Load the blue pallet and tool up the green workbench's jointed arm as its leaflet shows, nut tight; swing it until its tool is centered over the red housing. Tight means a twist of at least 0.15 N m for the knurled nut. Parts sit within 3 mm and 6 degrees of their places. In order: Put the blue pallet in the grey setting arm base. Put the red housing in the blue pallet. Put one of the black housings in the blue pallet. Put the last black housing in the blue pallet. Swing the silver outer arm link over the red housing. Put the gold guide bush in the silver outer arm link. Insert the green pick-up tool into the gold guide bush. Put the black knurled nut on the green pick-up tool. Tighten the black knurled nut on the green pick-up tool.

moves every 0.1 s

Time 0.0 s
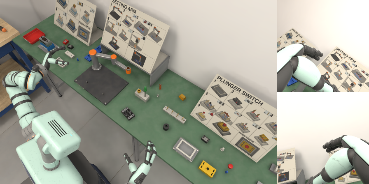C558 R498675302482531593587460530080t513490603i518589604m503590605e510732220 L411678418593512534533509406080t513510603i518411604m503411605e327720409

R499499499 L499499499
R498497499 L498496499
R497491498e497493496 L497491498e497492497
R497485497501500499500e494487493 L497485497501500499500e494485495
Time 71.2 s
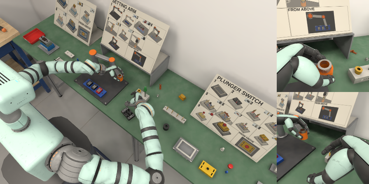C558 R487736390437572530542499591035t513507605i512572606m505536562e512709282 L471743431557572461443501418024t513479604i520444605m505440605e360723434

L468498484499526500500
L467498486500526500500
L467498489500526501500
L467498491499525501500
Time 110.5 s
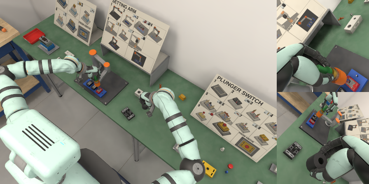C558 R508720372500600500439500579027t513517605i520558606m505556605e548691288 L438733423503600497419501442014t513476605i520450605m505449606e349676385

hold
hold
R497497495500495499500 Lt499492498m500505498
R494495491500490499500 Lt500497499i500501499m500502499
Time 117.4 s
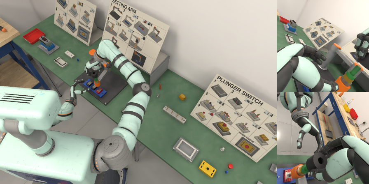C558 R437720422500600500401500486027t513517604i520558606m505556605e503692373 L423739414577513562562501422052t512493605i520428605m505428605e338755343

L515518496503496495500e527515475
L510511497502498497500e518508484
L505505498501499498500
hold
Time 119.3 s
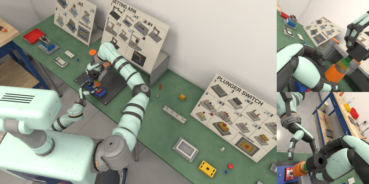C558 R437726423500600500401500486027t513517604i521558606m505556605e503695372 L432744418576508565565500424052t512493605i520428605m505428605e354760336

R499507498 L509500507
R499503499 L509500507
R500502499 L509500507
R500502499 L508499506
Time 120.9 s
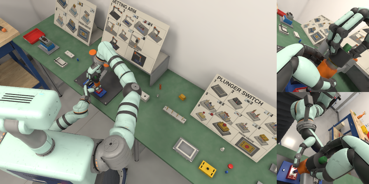C558 R437733423500600500415499448026t513518605i520558605m505555605e492696375 L438745423576509565565500424035t513485605i520437606m505438605e359760340

R499501498501485500500 Lt500496500i500506500m500505500
R499501498500492500500 Lt500495500i500506500m500505500
R500501498 Lt500495500i500506500m500505500
Lt500498500i500502500m500501500
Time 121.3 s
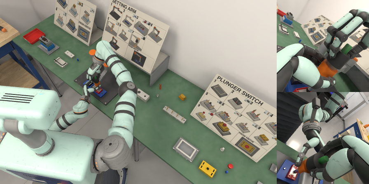C558 R436734423500600500420500439026t513518605i520557605m505555605e487695376 L437745423576509565565500424029t513483605i521442606m505442606e359760340

R501499499 Lt501487497i499507498m500505498
Lt502475492i498513496m500511495
Lt503467487i498517494m500515493
Lt503469488
Lt503468487i497518494m499517493
R500499499500504500500
R500499499500522499500
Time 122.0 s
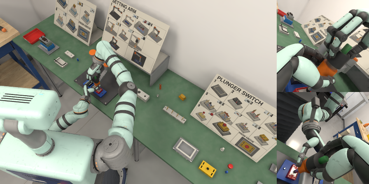C558 R436734423500600500419500442025t513518605i520557605m505555605e488695376 L437745423576508565565500424026t512481604i519443605m505442605e359760340

R500499499500542499500 L500499499
R501499499501551500500
R501499499501552501500
R500499498500553501500
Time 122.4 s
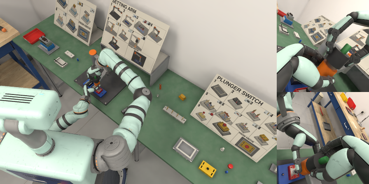C558 R437734424501600500400501508025t512518605i520557605m505555605e506700370 L437745423576508565565500424025t512481604i519443605m505442605e359760340

R500499498500553501500
R499499498501552501500
R499499498500552501500
R498499498500553501500
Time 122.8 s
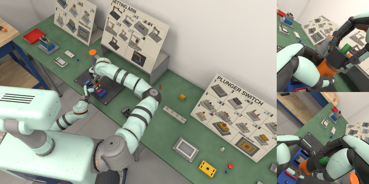C558 R437734423501600499436501577025t510518604i520557605m505555605e514695367 L437745423575508565565500424025t512481604i519443605m505442605e359760340

R498499498500553500500
R498498499501553500500t508534487
R498498499501553500500
R498498499501553500500
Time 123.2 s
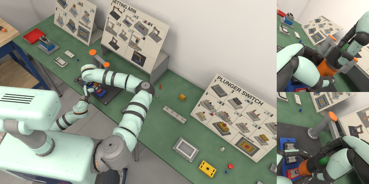C558 R437734423500600499501501600025t510518604i520556605m505555605e505687372 L437745423575508565565500424025t512481604i519442605m505442605e359760340

R498498499500549499500
R498498500500530499500
R498498500501511499500t509534487
hold
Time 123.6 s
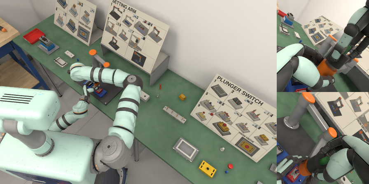C558 R437734423500600500554500584025t509518604i520556605m505555605e494681376 L437745423575508565565500424025t512480604i519442606m505442605e359760340

hold
Rt508526492i498486496m500490496
Rt502509499i499495499m500496499
Rt500499500i500501500m500501500
Rt500499500i500501500m500501500
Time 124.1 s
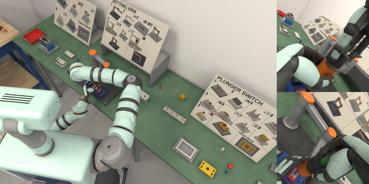C558 R437734423500600500555500584029t509515605i520558606m505556605e493681376 L437745423575508565565500424025t512480604i519442606m505442605e359760340

Rt500499500i500502500m500502500
R500498499500497500500t501499500i500502500m500502500
R500499499500479501500t501496500i500505500m500506500
R501499499499459501500t503494499i500508499m500510499
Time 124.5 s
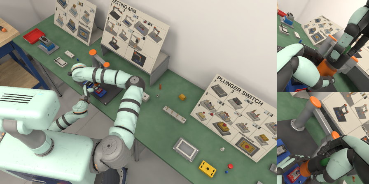C558 R436734423500600499535501594035t509513605i520561606m505561606e497683375 L437745423576508565565500424025t512480604i519442606m505442605e359760340

R502498498500450500500t503497500i500506500
R502498498501448500500m501504500
R501499499500448501500t501502500
R500499499500448501500
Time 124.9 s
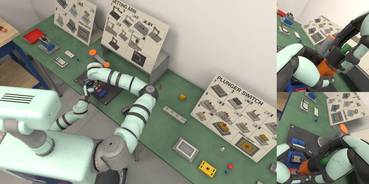C558 R437734423501600499459501591043t512511604i520566606m506567605e511692369 L437745423575508565565500424025t512480604i519442606m505442605e359760340

R500498499501448501500t501501500m500499500
R500498499501448501500
R501498499500449501500 Lt503470488m500518492
R500499499499449501500
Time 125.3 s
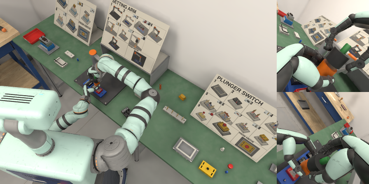C558 R437734423501600500411501545042t513512604i520566606m505566605e513697367 L437745423575508565565500424025t512480604i519442606m505442605e359760340

R499499499500448501500
R499498499500448501500
R500498498500449500500
R500498498500452500500
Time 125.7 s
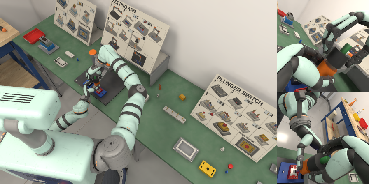C558 R437734423500600500405500469042t513512604i520566606m505566605e498697373 L437745423575509565565500424025t513480604i519442606m506442605e359760340

R499498498500470500500
hold
R501498498
R502498498500500499500
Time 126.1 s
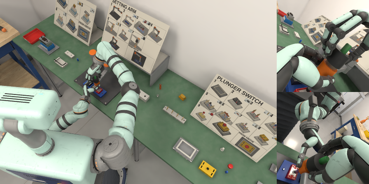C558 R436734423499600500416499445042t513512604i520566606m505566605e490695376 L437745423576508565565500424025t513480604i519442606m506442605e359760340

hold
hold
Rt500503500i500497500m500497500
Rt500505500i500495500m500495500
Ri500494500m500495500
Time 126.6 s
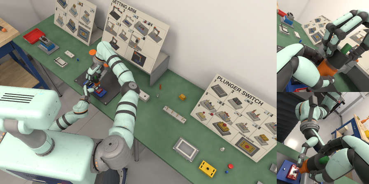C558 R437734423500600500417500445035t513515605i520563606m505563605e490695376 L437745423576508565565500424025t513480604i519442606m506442605e359760340

Rt500504500i500494500m500495500
Rt500504500i500494500m500495500
Rt500499500i500496500m500495500
Ri500499500m500495500
Rt500506499i499495499m500498499
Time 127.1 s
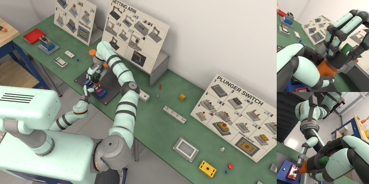C558 R436734423500600500417500445031t513515605i521559606m505557606e490695376 L437745423576508565565500424025t513480604i519442606m506442605e359760340

Rt501520495i498489497m500493497
Rt502529491i498484495m499488495
R501498499500504500500t502523494i498486496m499490496
R500498499500522500500m499489496
R500499499500542500500i498486496m500490496
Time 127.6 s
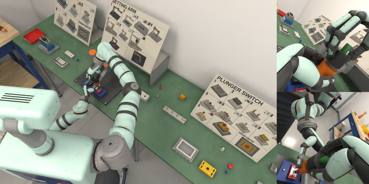C558 R436734423500600500409500458027t512518604i520558606m505556605e494696374 L437745423576508565565500424025t513480604i519442606m506442605e359760340

R501499499501551500500t503525493i498486496
R500499499501552500500t503528491i498484495m500489496
R500499499500552501500t503531489i497483495m500488495
R500498499500552501500t504533488i497483494m500487495e522492491
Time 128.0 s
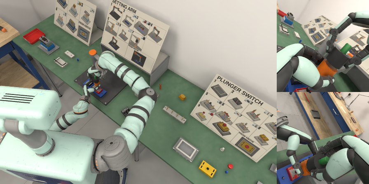C558 R437734424501600500406501534026t512517604i520557605m505556605e511697368 L437745423575509565565500424025t513480604i519442606m506442605e359760340

R499499499500552501500 Li499518494m498519491
R499499499501553501500
R499499499501553500500
R499499499500552500500
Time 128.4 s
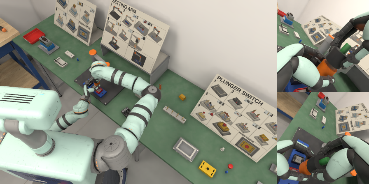C558 R437734424500600500459500591026t509517604i520556605m506556605e513691368 L437745423576508565565500424025t512480604i521442606m503443605e359760340

R499499499500552500500 Lt502470489m501517492
R499499499500553499500t509533488i498484495
R499499499500553499500
R499498499501549499500
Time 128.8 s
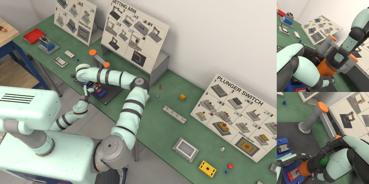C558 R437734423499600499536501593026t509517604i520556605m506556605e499683375 L437745423576508565565500424025t512480604i521442606m503442605e359760340

R498498499501531499500
hold
hold
R499498500500500499500t510533487m499486493
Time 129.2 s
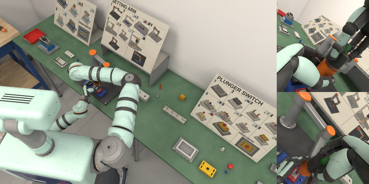C558 R437734423499600500560500580026t509518604i520557605m506556605e492679376 L437745423576508565565500424025t512480604i521442606m504442605e359760340

hold
Rt508526492i498488496m499489495
R499498500t503509499i499496499m500496499
Rt500499500i500501500m500500501
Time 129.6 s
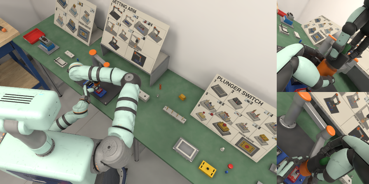C558 R437734423500600500560500580026t510518604i520557605m506557605e491678376 L437745423576508565565500424025t512480604i521442606m504442605e359760340

Rt500499500i500501500m500501500
Rt500499500i500502500m500502500
Rt501498500i500502500m500502500
R500498499500497500500t501496500i500505500m500505500
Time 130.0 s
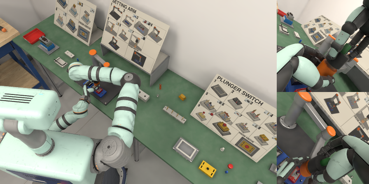C558 R437734424500600500560500580032t508514604i520559606m506559605e491678376 L437745423576508565565500424025t512480604i521442606m504443605e359760340

R500499499500478500500t503494500i500507500m500509500 L502499498500500501500
R501499498500457500500t503497500
R502499498500449500500t503500500m500504500
R502499498500447500500
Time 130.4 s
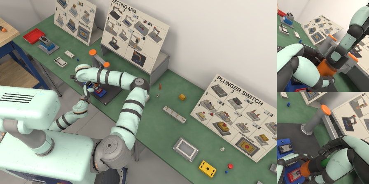C558 R436734424500600500522501598043t511510605i520565606m506567605e503686373 L437745423576509565565500424025t512480604i521442606m504443605e359760340

R502499499500447500500m500499500
R501498499500447501500
R501498499500447501500
R501499499501447501500
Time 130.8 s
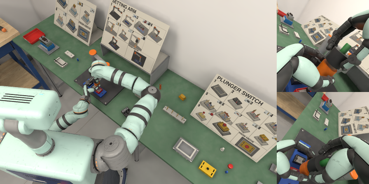C558 R436734423501600499437501578042t512512604i520566606m506567605e514693368 L437745423576509565565500424025t512481604i521442605m504443605e359760340

R500499500500447501500
R500498500500447501500
R500498499500447501500
R500499498500448501500
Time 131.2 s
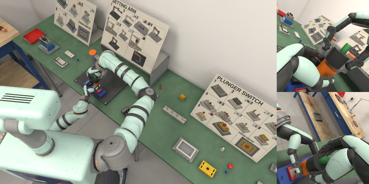C558 R437734424501600500400500509042t512512604i520566606m506567605e508698370 L437745423576509565565500424025t512481604i521442605m504443605e359760340

R499499498500447500500
R499498498500451500500
R499498498500470500500
R500498498500489499500
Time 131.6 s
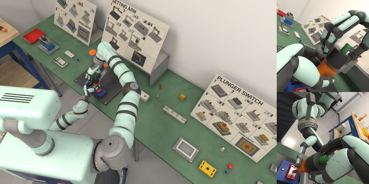C558 R436734423498600500416499446042t512512604i520566606m506567605e491695375 L437745423576509565565500424025t512481604i521443605m504443605e359760340

hold
hold
hold
hold
Rt500505500i500495500m500495500
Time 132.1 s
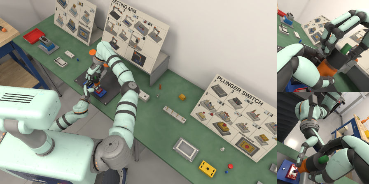C558 R436734423500600500417500445042t512512604i520566606m506567605e490695376 L437745423576509565565500424025t512481604i521443605m504443605e359760340

hold
Rt500505500i500494500m500495500
Rt500504500i500494500m500495500
Rt500499500i500494500m500495500
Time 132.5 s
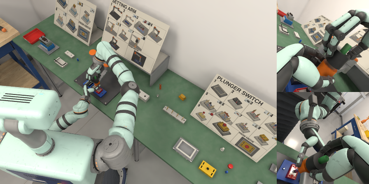C558 R436734423500600500417500445031t513516605i520560606m506560605e490695376 L437745423576509565565500424025t512481604i521443605m504443605e359760340

Ri500499500m500495500
Rm500494500
Rm500494500
Rt500502499i500497499m500499499
Rt501513498i499492498m500495497
Rt502523494i499487496m499490495
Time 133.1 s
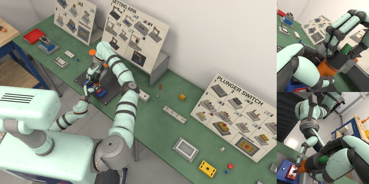C558 R436734423500600500417500445028t513516604i520558605m506555605e490695376 L437745423576509565565500424025t512481604i521443605m504443605e359760340

Rt502527493i498485496m499488495
R501498498500512500500t502522494i498487497m499489496
R501498498500533500500t502522494
R501499499500548500500t503524493i498486496
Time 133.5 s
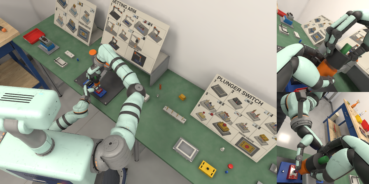C558 R436734423501600500403501475026t512517604i520557605m505554605e497696374 L437745423576509565565500424025t512481604i521443605m504443605e359760340

R501499499500553500500t504527491i498485495m500488495
R501499498500553501500t504531489i498484494m500487494
R500499498501552501500t505532489i498483495m500486494
R499499498501552501500i498484495
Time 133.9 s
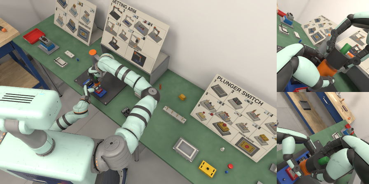C558 R437734424501600500414501552025t510517604i520556605m506554605e513695368 L438745423576509565565500424025t512481604i521443605m504443605e359760340

R499499498500553501500 Li497519494m501517492
R498499498500553501500
R498499498500552501500t509532489
R498499498500552501500 L500498499
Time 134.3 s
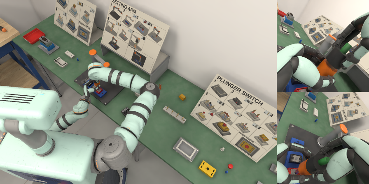C558 R437734424500600499477501597025t508517604i520555605m506554605e512687369 L437745423575509565565500424025t513481604i521443605m505443605e359760340

R498499498500553500500
R497499498501553499500t510533488
R497499499501553499500
R497498499501541499500
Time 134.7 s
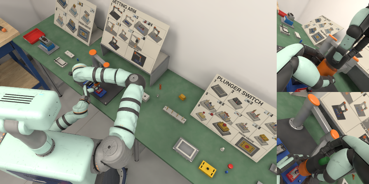C558 R437734423499600500552500586025t508517604i520556605m506554605e496679375 L437745423575509565565500424025t513481604i521442606m505443605e359760340

R498498500501520499500
Rt512533488
R499498500500501500500
hold
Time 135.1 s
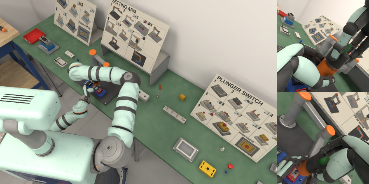C558 R437734423500600500560500580025t510517604i520556605m506554605e491676376 L437745423575509565566500425025t513480604i521442606m505443605e359760340

hold
Rt506518496i499492498m499493497
Rt499500500i500499500m500499500
Rt500499500i500501500m500501500
Rt501499500i500502500m501502500
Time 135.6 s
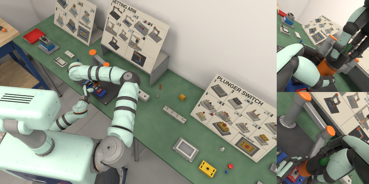C558 R437734423500600500560500580029t508514604i520557606m506556606e491676376 L437745423575509565566500424025t513480604i521442606m505443605e359760340

Rt502499500i500502500m500502500
R500499498500497500500t501498500i500503500m500502500
R501499498500478500500t502495500i500508500m500509500
R501499498500458500500t503496500i500508500m500511499
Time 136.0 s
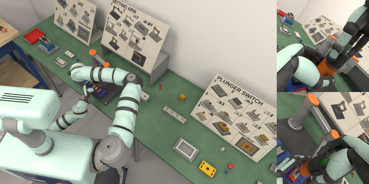C558 R436734423500600499540500591038t510511604i520562606m506562606e494678376 L437745423575509565565500424025t513481604i521443606m505443605e359760340

R502498498500449501500t503499500
R502498499500447501500t502501500m499503500
R501499499501447501500t501502500m499499500
R500499498501447501500
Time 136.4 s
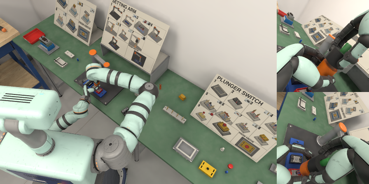C558 R436734423501600499463501593042t512511604i520566606m505567605e511688370 L437745423575509565565500424025t513481604i521442606m505443605e359760340

R501498499500447501500m500499500
R501498499500447501500
R500498499500447501500
R500498499500448501500
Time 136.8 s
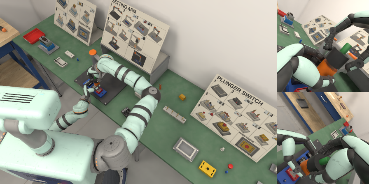C558 R437734423501600500408501538042t512512604i520566606m505567605e514694368 L437745423575509565565500424025t513481604i521443606m505443605e359760340

R500499499500448501500
R499498498500447501500
R499498498500447500500 Lt502469489i496520493
R499498498500451500500
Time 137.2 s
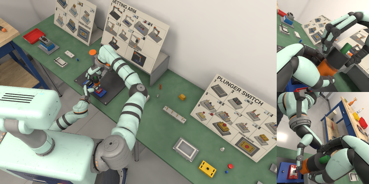C558 R437734423499600500408500461042t512512604i520566606m505567605e499696373 L437745423575509565565500424025t513481605i521443606m505443605e359760340

R499498498500469500500
R500498498500489499500
hold
hold
